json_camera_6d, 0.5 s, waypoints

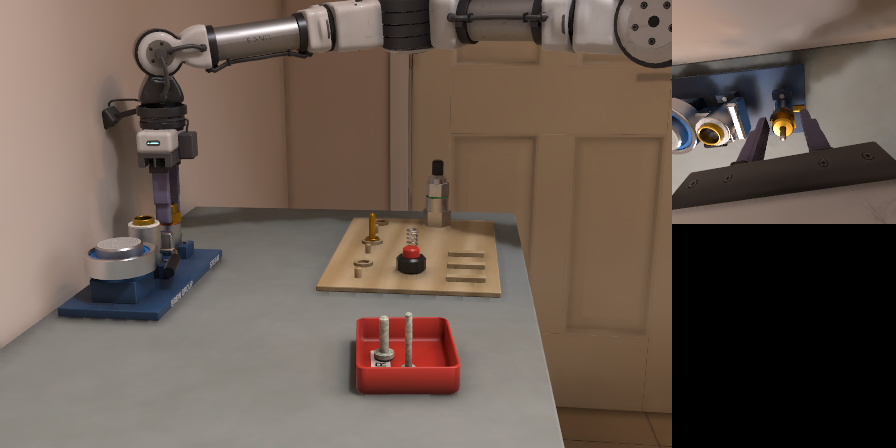R -243 -20 1161, 1 97 25, 4 -25 97, 44. Base. Camera 360, -2 -97 -26
{"arm": {"position": [-0.243, -0.020, 1.161], "rotation": [-0.999, 0.001, 0.041, 0.039, -0.252, 0.967], "gripper": 0.044}, "base": [0.000, 0.000, 0.000]}

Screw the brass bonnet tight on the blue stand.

{"arm": {"position": [-0.243, -0.019, 1.161], "rotation": [-0.997, -0.007, 0.072, 0.071, -0.251, 0.965], "gripper": 0.000}, "base": [0.000, 0.000, 0.000]}
